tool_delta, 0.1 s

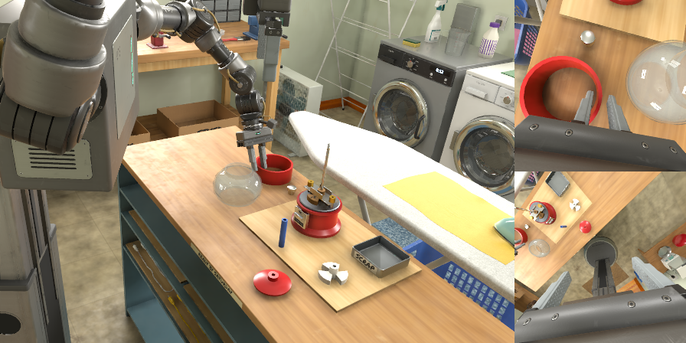R 36 249 824, 0 100 0, 7 0 -100, 110. L 71 776 1428, 23 91 -35, -83 0 -56, 26. Base. Camera 828, 4 49 87, 100 -8 0

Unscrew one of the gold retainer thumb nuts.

R500500500 L527500480498498505500 B500500500
